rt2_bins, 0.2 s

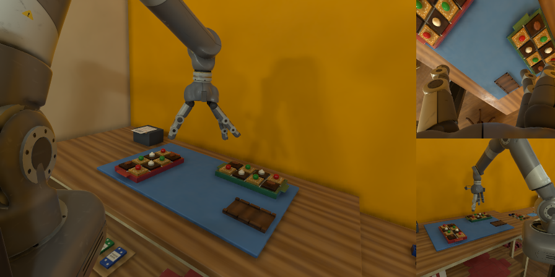R 530 -279 206, 0 -2 -100, 8 -100 2, 152, tips 0 -93 176, 30 123 159, 0 91 178, -30 123 158. Base. Camera -200 -232 437, 94 -10 -32, -8 -99 9

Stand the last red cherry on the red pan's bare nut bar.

1 128 128 128 128 128 128 0 128 128 128 128 128 128 128 128 128 128 128 128 128 128 128
